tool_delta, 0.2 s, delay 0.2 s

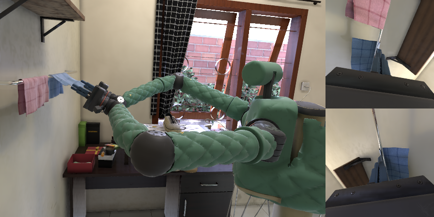R -407 116 1177, -86 -49 -13, -48 87 -7, 2. L -378 117 990, -86 -49 -14, 48 -87 7, 2. Base. Camera 1457, 1 19 98, 100 -6 0

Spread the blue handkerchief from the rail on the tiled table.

R502443462465500500499 L500558462534500501498 B500500500
